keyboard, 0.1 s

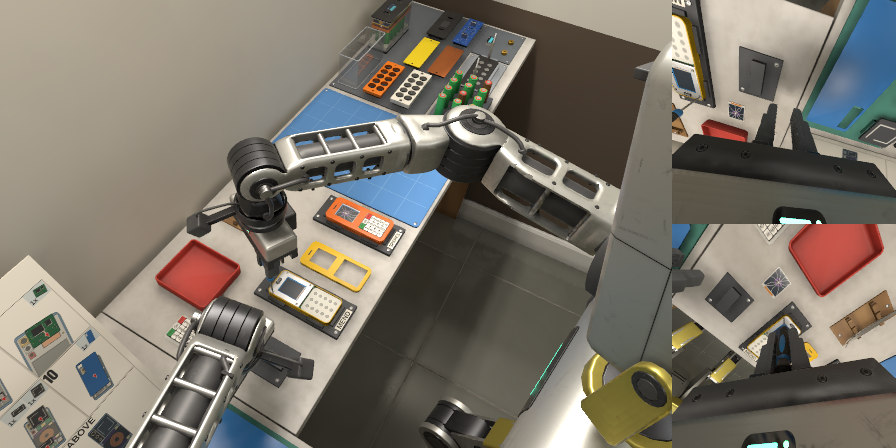R -85 652 424, -1 100 0, -54 -1 84, 16. L -118 698 273, -10 98 18, -47 11 -87, 20. Base. Camera 759, 2 79 61, 100 -3 0

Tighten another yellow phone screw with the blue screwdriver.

R> w1 e13 x16
